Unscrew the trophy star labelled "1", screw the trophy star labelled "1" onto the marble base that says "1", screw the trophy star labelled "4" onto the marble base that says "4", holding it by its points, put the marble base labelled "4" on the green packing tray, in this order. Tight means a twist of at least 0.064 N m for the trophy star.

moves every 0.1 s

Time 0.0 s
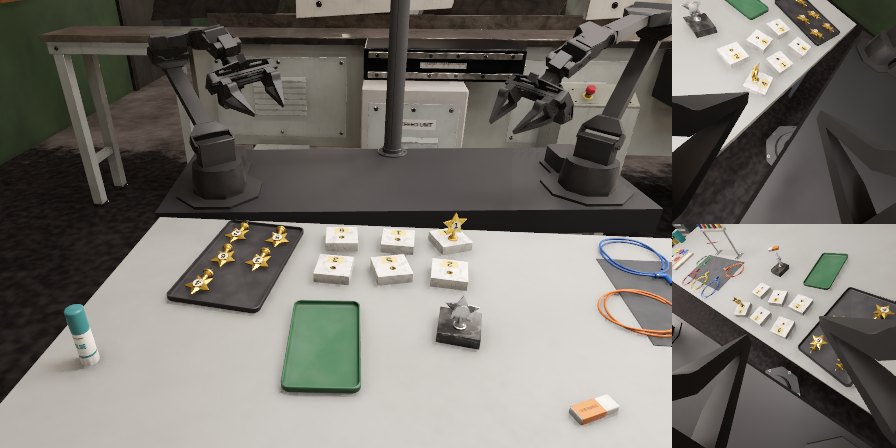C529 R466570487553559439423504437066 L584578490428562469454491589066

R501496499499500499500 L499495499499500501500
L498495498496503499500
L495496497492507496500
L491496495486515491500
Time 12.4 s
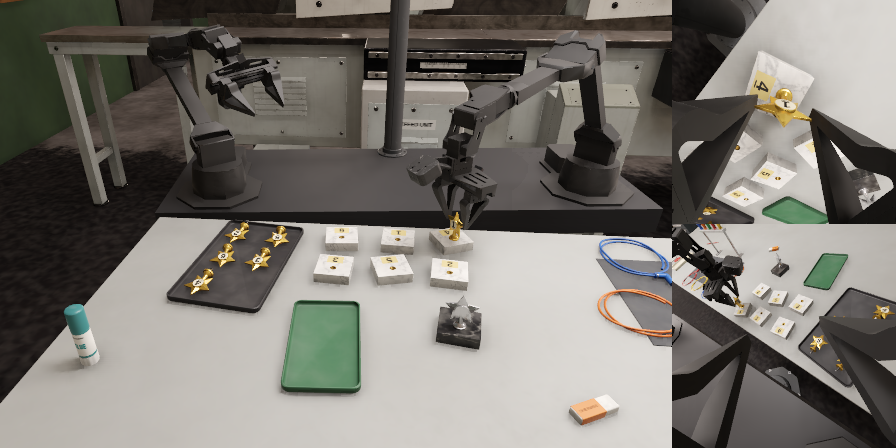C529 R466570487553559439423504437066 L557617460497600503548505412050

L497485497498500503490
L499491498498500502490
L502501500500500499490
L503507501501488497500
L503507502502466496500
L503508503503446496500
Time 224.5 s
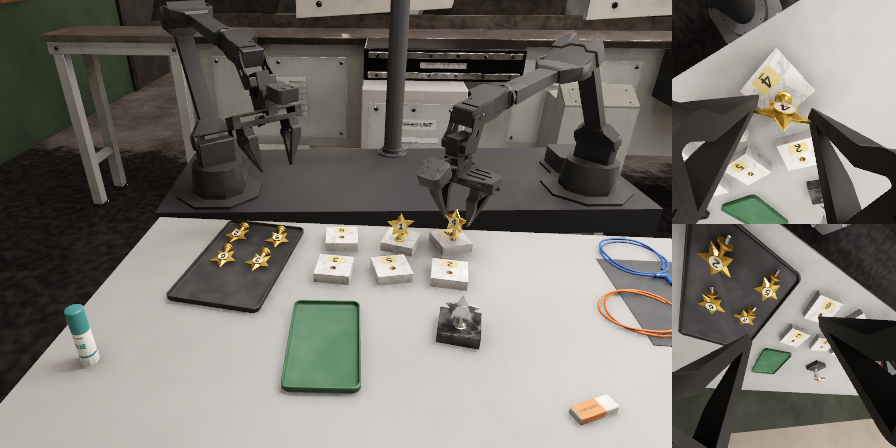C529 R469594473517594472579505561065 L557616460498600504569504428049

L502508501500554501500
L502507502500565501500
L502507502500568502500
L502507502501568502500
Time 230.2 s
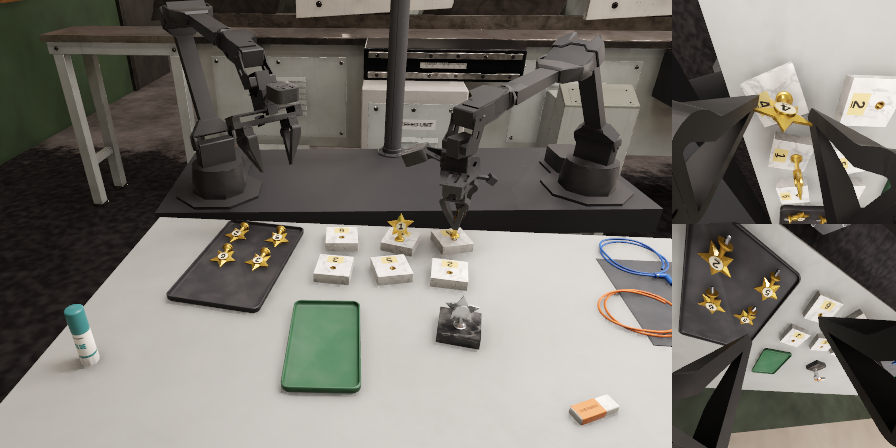C529 R469594473517594472579505561065 L558616460499600504451503413048

L503507504502570501500
L502507503502569501500
L502507503502569501500
L502507503501569502500
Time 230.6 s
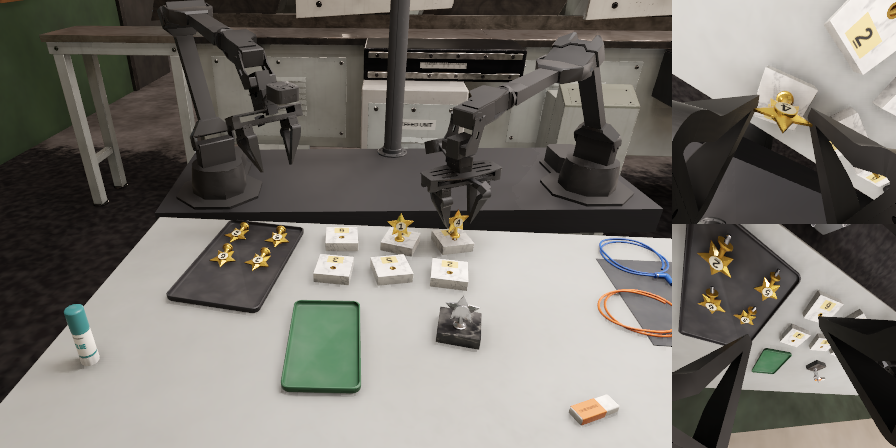C529 R469594473517594471579505561065 L558616460499600504403500475048

L502507503501569502500
L501507502501570502500
L501506502501570502500
L500499502500558502500
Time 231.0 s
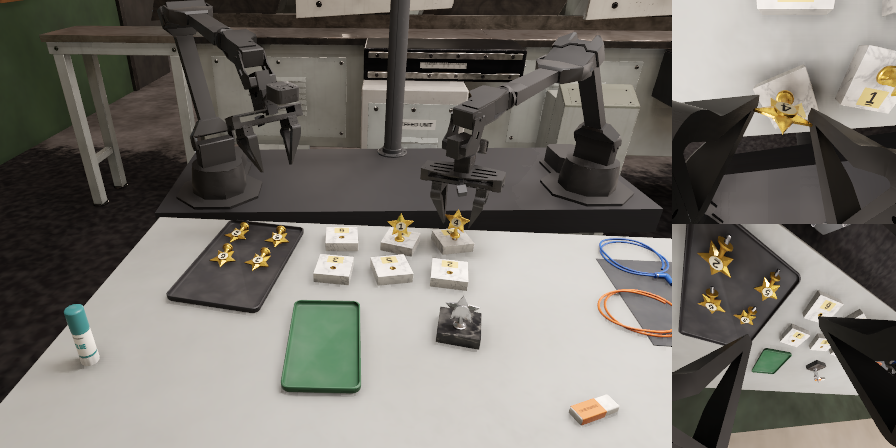C529 R469594473517594471579505561065 L558617460499600504414497551048

L498486500498536504500
L497479500497517505518
L496478499
L497478499
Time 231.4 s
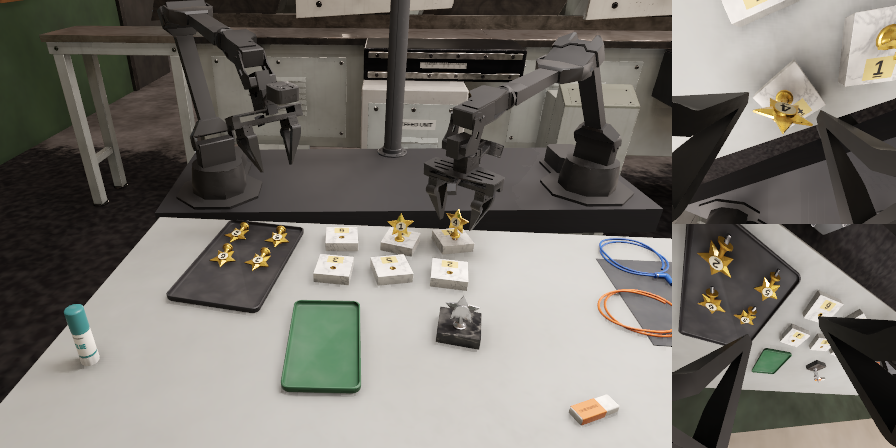C529 R469594473517594471579505561065 L558616460499600505428496569066

hold
L497478499498488504500
L497478498498466503500
L497478498499446502500
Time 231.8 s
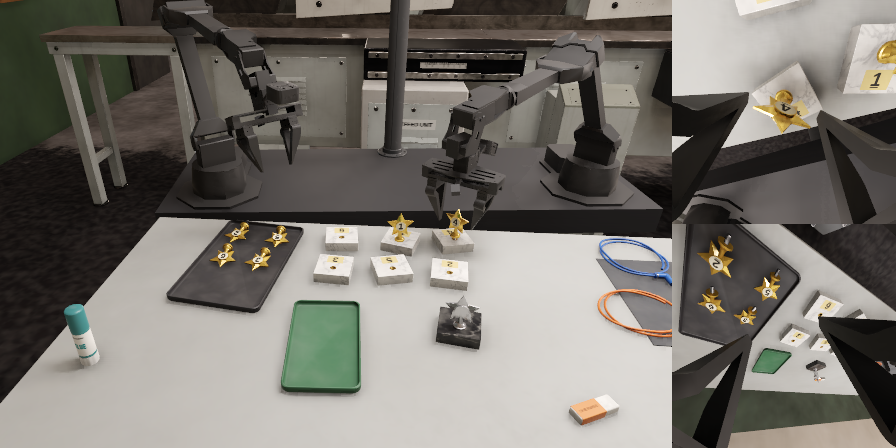C529 R469594473517594471579505561065 L558616461499600505420496559066

L497479498499436501500
L497479498499433501500
L497479497499432501500
L496479497499432501500
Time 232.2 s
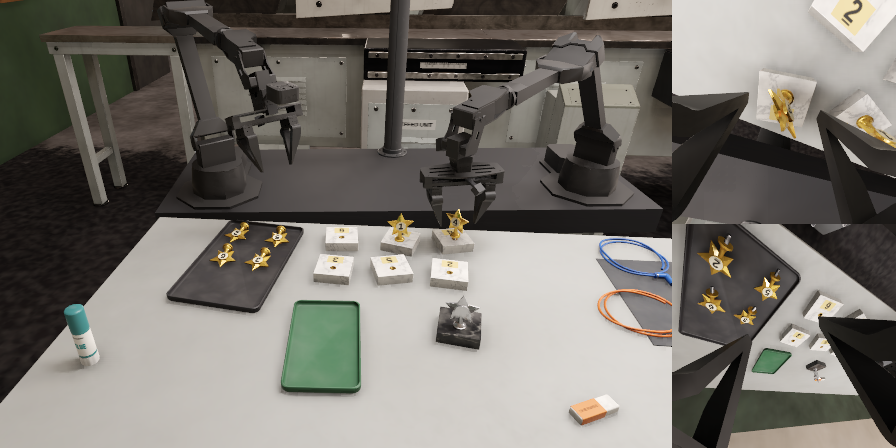C529 R469594473517594471579505561065 L558616461499600505402500479066

L496479497499432501500
L496480498499432501500
L496481498499432501500
L497481498499432501500
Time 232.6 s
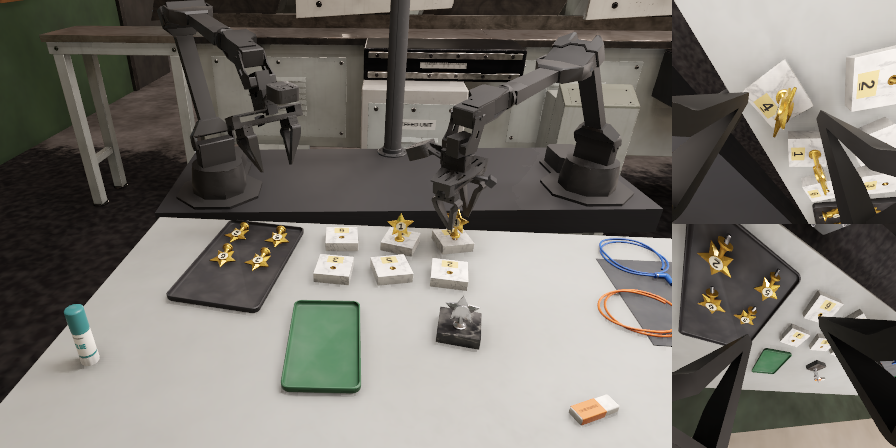C529 R469594473517594471579505561065 L558616461499600505446504416066

L497481498499433501500
L497481498499433501500
L497481498499433501500
L497481498499432501500
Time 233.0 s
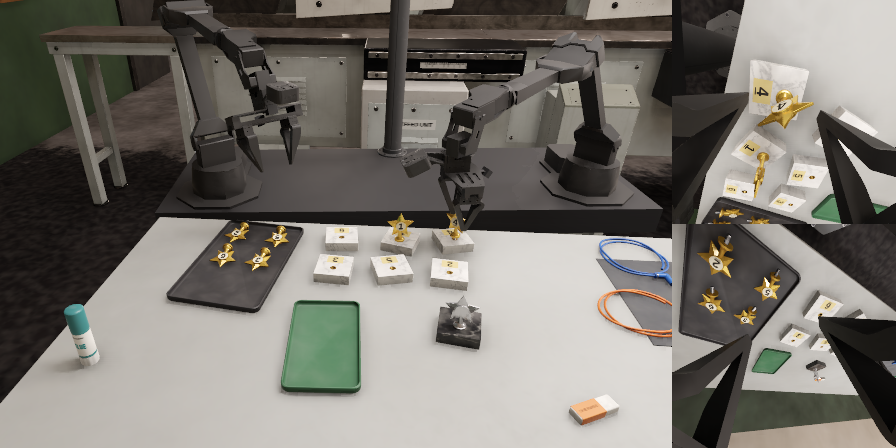C529 R469594473517594471579505561065 L558616461499600505520505402066

L497481498499432501500
L497481498499444502500
L497481498498465502500
hold
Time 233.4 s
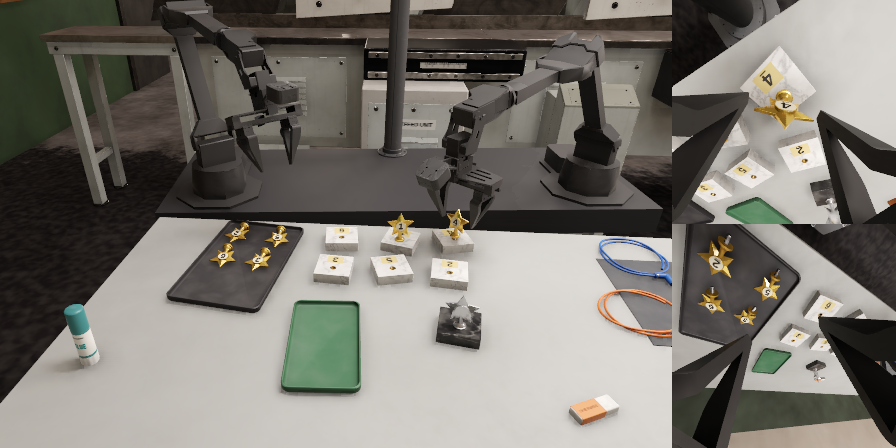C529 R469594473517594471579505561065 L558616460499600505571504429066

hold
hold
hold
L497481498497500504460
L497481498497500504460
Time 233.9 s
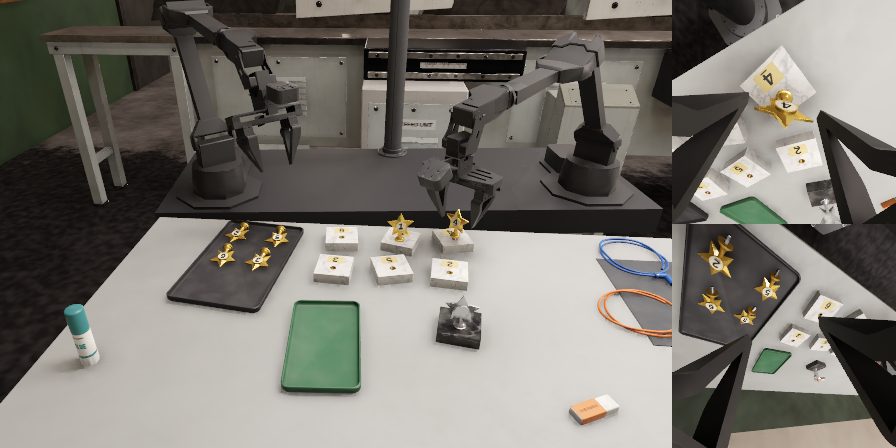C529 R469594473517594471579505561065 L558616460499600505572504431058

L497481498497500504460
L497481498497500504490
L498488500498500502490
L501500502500500500490
L502506503501512499500
L503507503501534500500
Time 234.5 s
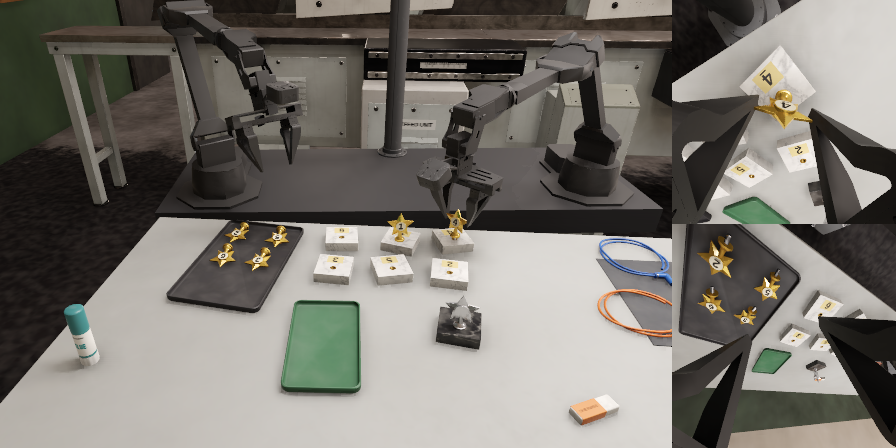C529 R469594473517594471579505561065 L558616460499600505568504426049

L503507503501554501500
L503507503501564501500
L503507503501567502500
L503507503501568502500
